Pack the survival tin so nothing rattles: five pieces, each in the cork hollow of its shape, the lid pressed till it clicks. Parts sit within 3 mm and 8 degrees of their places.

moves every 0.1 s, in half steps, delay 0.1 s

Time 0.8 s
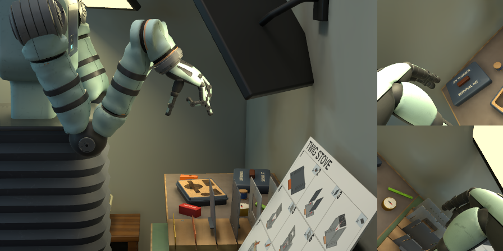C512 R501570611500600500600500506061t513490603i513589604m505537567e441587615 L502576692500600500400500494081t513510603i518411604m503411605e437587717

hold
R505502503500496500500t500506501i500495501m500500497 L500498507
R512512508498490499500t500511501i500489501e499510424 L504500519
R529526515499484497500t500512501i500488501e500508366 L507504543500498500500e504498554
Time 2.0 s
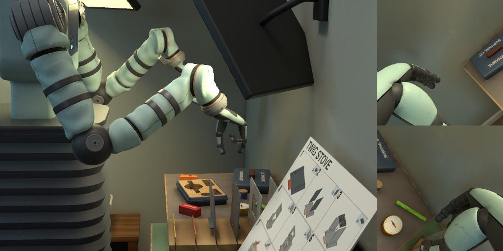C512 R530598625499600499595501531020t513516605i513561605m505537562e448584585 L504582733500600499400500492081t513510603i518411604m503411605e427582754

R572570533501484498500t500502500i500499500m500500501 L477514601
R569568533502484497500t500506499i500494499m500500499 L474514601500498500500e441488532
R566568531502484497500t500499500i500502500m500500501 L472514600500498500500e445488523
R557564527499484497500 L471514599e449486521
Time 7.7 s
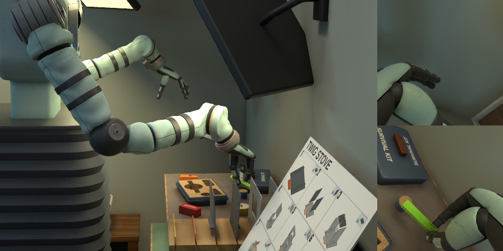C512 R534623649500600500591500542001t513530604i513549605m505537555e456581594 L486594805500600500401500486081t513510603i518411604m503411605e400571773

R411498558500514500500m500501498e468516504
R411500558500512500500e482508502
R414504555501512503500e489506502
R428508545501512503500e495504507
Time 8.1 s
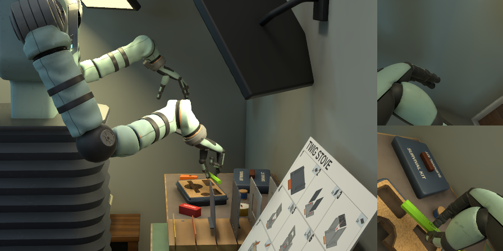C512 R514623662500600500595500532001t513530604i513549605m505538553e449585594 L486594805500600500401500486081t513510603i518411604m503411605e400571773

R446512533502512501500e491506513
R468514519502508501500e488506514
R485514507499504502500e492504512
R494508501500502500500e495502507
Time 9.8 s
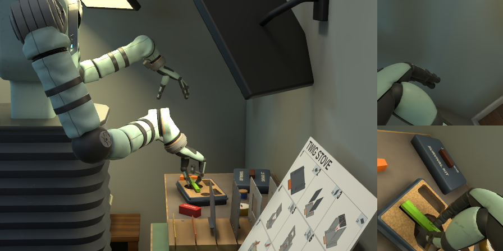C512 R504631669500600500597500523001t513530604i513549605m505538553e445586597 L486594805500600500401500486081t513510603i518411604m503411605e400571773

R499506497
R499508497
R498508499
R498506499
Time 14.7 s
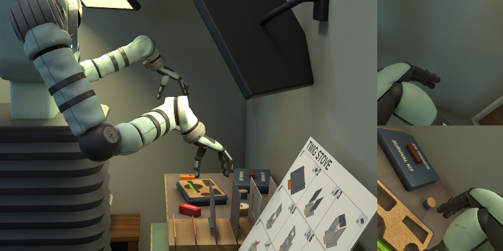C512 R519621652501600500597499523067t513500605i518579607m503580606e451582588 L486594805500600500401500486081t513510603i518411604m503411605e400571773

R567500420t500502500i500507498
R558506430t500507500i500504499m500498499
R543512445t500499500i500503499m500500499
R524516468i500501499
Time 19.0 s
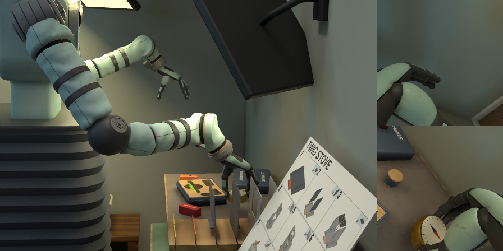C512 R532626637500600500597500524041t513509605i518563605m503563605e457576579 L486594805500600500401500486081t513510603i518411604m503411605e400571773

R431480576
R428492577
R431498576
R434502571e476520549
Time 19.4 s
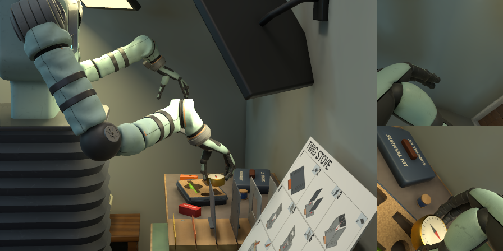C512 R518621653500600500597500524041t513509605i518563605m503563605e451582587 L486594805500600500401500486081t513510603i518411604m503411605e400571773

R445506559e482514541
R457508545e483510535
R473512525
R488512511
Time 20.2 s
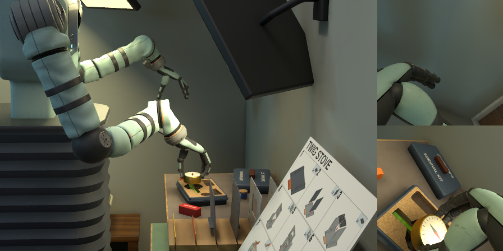C512 R504625669500600500597500524041t513509605i518563605m503563605e445586597 L486594805500600500401500486081t513510603i518411604m503411605e400571773

R499498497
R501502498
R503506499
R500506500
R498506499
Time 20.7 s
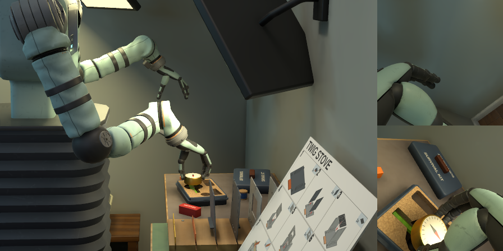C512 R505627669500600500597500524041t513509605i518563605m503563605e446586597 L486594805500600500401500486081t513510603i518411604m503411605e400571773

R499506497
R499506497
R497506498
R497506498
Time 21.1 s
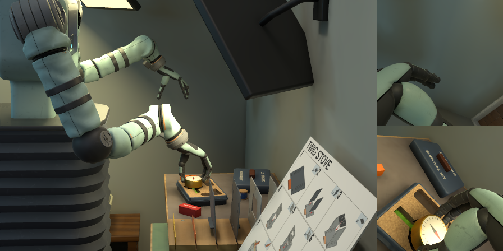C512 R505629669500600500597500524041t513509605i518563605m503563605e446586597 L486594805500600500401500486081t513510603i518411604m503411605e400571773

R499506497
R499506497
hold
hold
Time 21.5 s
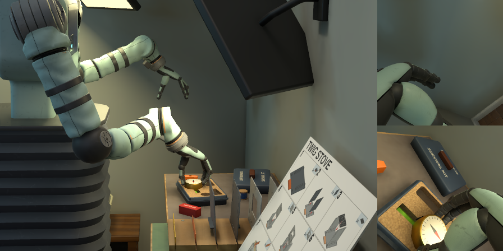C512 R505631669500600500597500524041t513510605i518563605m503563606e446586597 L486594805500600500401500486081t513510603i518411604m503411605e400571773

Rt500513498i499493499m501495498
Rt500505500i500497500m500498500
R497496498t500499500i500501500m500501500
Ri500501500
Rt500499500i500502500m500502500
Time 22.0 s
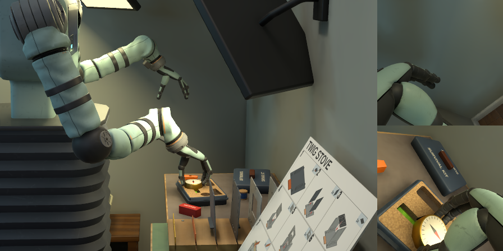C512 R505631669500600500597500524043t513508605i518564605m503564606e446586597 L486594805500600500401500486081t513510603i518411604m503411605e400571773

Rt500498500i500502500m500502500
Rt500496500i500505500m500505500
R498498499t500492500i500510500m500511500
Rt500495500
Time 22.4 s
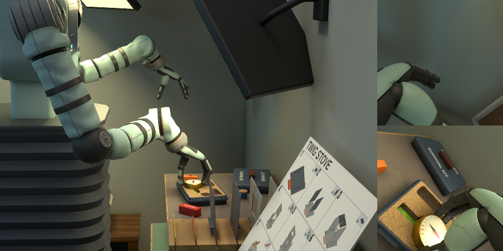C512 R505631669500600500597500524048t513506605i518568605m503567606e446586597 L486594805500600500401500486081t513510603i518411604m503411605e400571773

hold
hold
hold
R498484499t500501500
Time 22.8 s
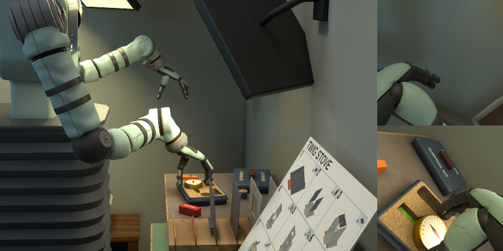C512 R505631669500600500597500524062t513501605i518576605m503577606e446586597 L486594805500600500401500486081t513510603i518411604m503411605e400571773

R498470496498498499500
R496458478498486499500
R495450458500472500500e517486436
R493462439502466501500e520476414
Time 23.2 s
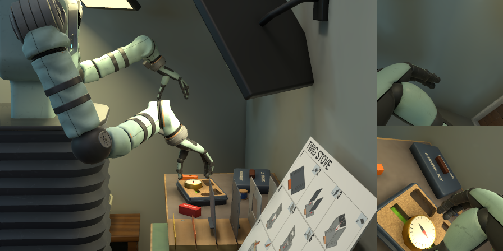C512 R504624666501600500595500532062t513502605i518576605m503577606e446586595 L486594805500600500401500486081t513510603i518411604m503411605e400571773

R493478425499464502500
R492488419499464502500
R491494418502464501500
R491500418502464501500
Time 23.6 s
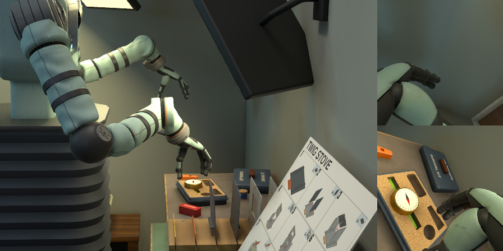C512 R503620650500600499583500556062t513502605i518576605m503577606e449579574 L486594805500600500401500486081t513510603i518411604m503411605e400571773

R491504421499464502500
R493508429499464502500
R495514441500466500500
R498516464502478501500
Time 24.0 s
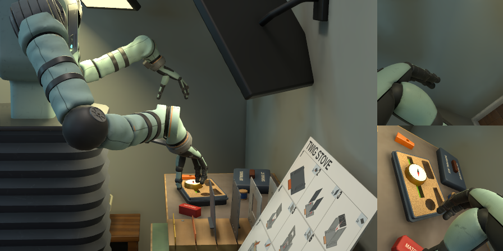C512 R502621634500600499564501576062t513502605i518576605m503577606e449567556 L486594805500600500401500486081t513510603i518411604m503411605e400571773

R497516486
R498510496500498500500
R498502499
hold
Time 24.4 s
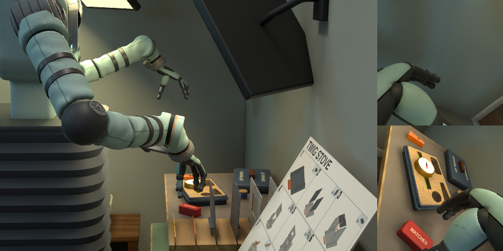C512 R502625631500600500559500581062t513502605i518576605m503577606e450564552 L486594805500600500401500486081t513510603i518411604m503411605e400571773

hold
R498504499t500503500i500497500m500497500
R500512500t500508500i500491500m500492500
R500524500t500512500i500488500m500488500
R500534500501502498500t500501500i500499500m500498500
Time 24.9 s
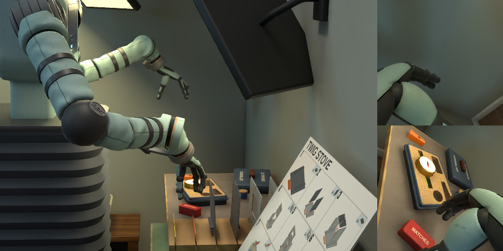C512 R502626631500600500559500581055t513505605i518572605m503573606e449564553 L486594805500600500401500486081t513510603i518411604m503411605e400571773

R500532500t500505500i500497500m501498500
R498526499500500500500t499501500i500497500m500497500
R497518498t500504500i500495500m500494500
R498510499t500504500
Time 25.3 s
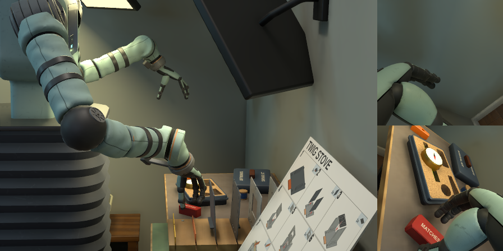C512 R502634631500600500560500580043t513511605i518566605m503567606e448568555 L486594805500600500401500486081t513510603i518411604m503411605e400571773

R498502499t500505499i500497499m500498499
Rt500501500i500499500
Rt500501500
hold
Rt500502500i500498500m500498500
Rt500505500i500495500m500496500
Ri500495500
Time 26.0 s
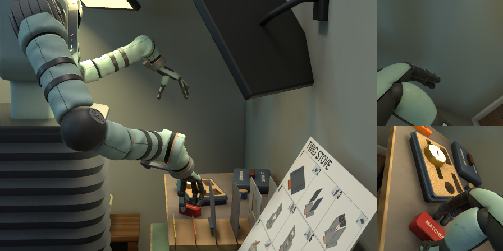C512 R502635631500600500559500580034t513516605i518562605m503563605e448568556 L486594805500600500401500486081t513510603i518411604m503411605e400571773

Rt500505500i500495500m500496500
Rt500504500i500495500m500496500
Rt500504500i500495500m500496500
Rt499500500i500499500m500496501
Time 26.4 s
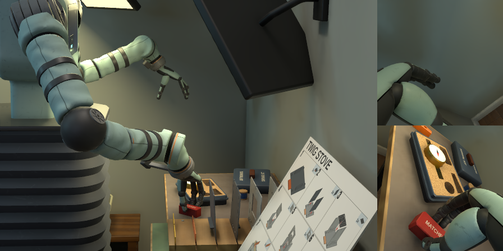C512 R502635631500600500559500580023t513521605i518556605m503558605e448568556 L486594805500600500401500486081t513510603i518411604m503411605e400571773

Rm500496501
Rt500504499i500496499m500500499
Rt501511497i499493498m500499498
Rt501516496i499490497m500498498
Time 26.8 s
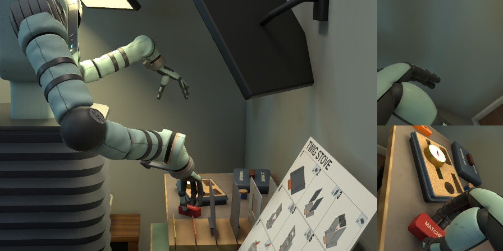C512 R502635631500600500559500580021t513521605i518554605m503555605e448568556 L486594805500600500401500486081t513510603i518411604m503411605e400571773

Rm500496499
R498496499
R498484499
R500470500500502500500t502513496
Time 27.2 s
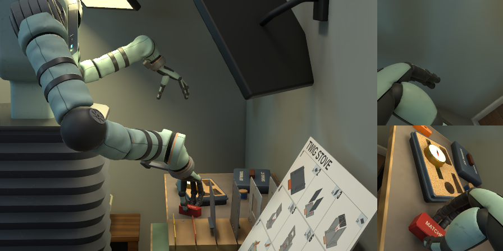C512 R502635631500600500560500580019t512523604i517554605m503555605e448568556 L486594805500600500401500486081t513510603i518411604m503411605e400571773

R501450506500508500500
R503438514500514500500
R510444541500522500500
R520460570500530500500
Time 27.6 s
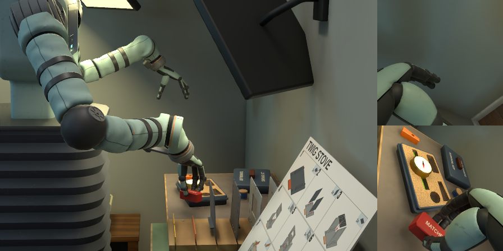C512 R503624634500600500566500575019t513523604i517554605m503555605e449567555 L486594805500600500401500486081t513510603i518411604m503411605e400571773

R523478586500532500500
R524490592501532498500
R525496595501534498500
R526498593500534500500
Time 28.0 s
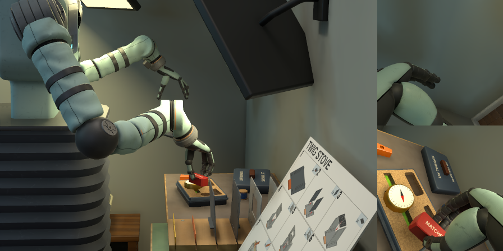C512 R508621653500600500582500557019t513523604i517554605m503555605e452576572 L486594805500600500401500486081t513510603i518411604m503411605e400571773

R524498589498532499500
R521498582499532497500
R517506567501532498500
R512512552501530498500e504498576
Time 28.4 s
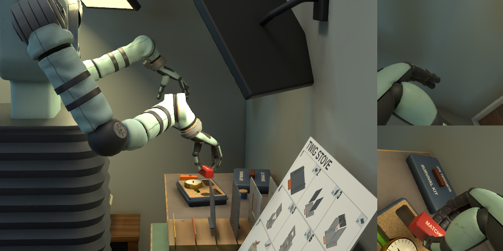C512 R514621672499600500594501534019t513523604i517554605m503555605e455582597 L486594805500600500401500486081t513510603i518411604m503411605e400571773

R505514528499518497500
R500514507
hold
R498500496
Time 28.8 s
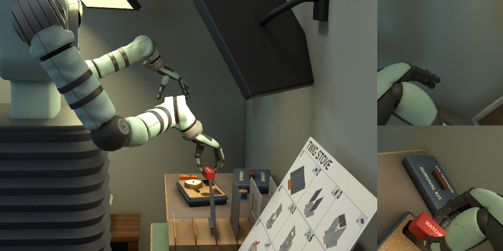C512 R515625678500600500597500524019t513523604i517554605m503555605e455582607 L486594805500600500401500486081t513510603i518411604m503411605e400571773

hold
hold
R498498499500502500500
R500502500502504501500
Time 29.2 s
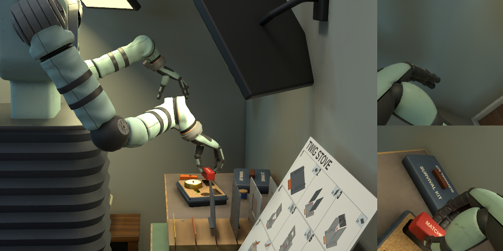C512 R515625678500600500597500524019t513523604i517554605m503555605e455582607 L486594805500600500401500486081t513510603i518411604m503411605e400571773

R500506500502504501500
R498506499
R498506499
R498506499
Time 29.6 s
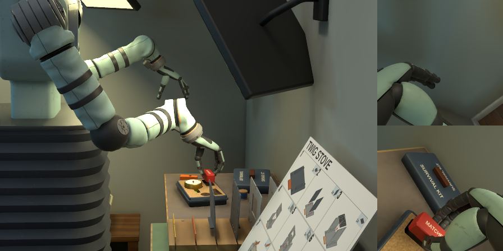C512 R515627678500600500598500522019t513523604i517554605m503555605e454582608 L486594805500600500401500486081t513510603i518411604m503411605e400571773

R498506499
R498506496
R498506496
R498506499
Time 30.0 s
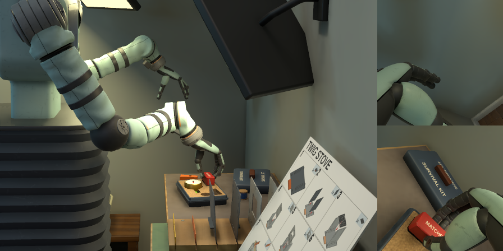C512 R515629678500600500598500522019t513523604i517554605m503555605e454582608 L486594805500600500401500486081t513510603i518411604m503411605e400571773

R498506499
R498506499
R498506499
R498502499
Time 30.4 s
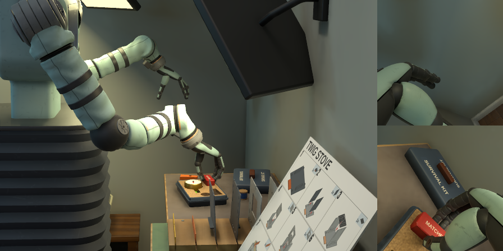C512 R515631678500600500598500522019t513523604i517554605m503555605e454582608 L486594805500600500401500486081t513510603i518411604m503411605e400571773

hold
R499498497500502500500
hold
R497496498500500500500
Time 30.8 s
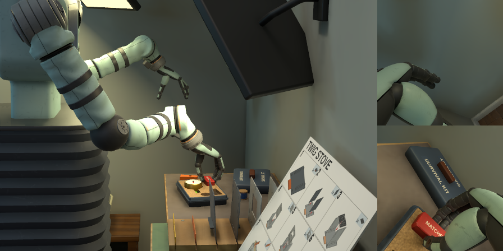C512 R515631678500600500598500521019t513523604i517554605m503555605e454582608 L486594805500600500401500486081t513510603i518411604m503411605e400571773

hold
hold
R498498499t501510498i500493498
Rt500503499i500497499m500499499
Rt500499500i500501500m500501500
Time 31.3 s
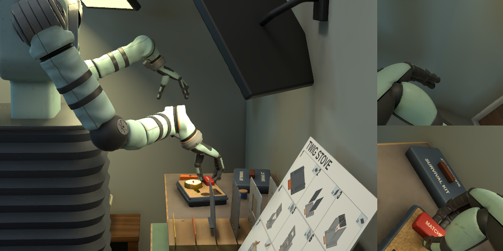C512 R515631678499600500598500521020t513522604i518554605m503555605e454582608 L486594805500600500401500486081t513510603i518411604m503411605e400571773

Rt500499500m500502500
Rt500499500i500502500m500502500
Rt500498500i500503500m500503500
Rt500495500i500507500m500505500
